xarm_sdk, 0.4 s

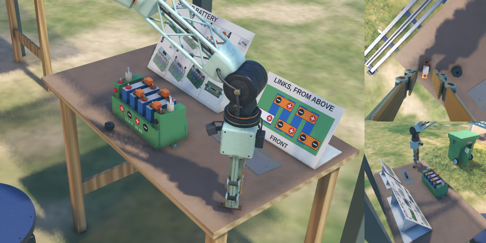R 475 -966 851, 0 -1 -100, 78 62 -1, 44. Base. Camera -320 -1713 1787, 53 65 -55, 79 -61 3
arm.set_servo_cartesian([475.3, -966.0, 851.4, -179.7, 0.4, 128.4])
arm.set_gripper_position(211)
base.move(0.0, 0.0, 0.0)

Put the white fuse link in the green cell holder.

arm.set_servo_cartesian([476.1, -965.2, 829.4, -179.7, 0.5, 128.4])
arm.set_gripper_position(18)
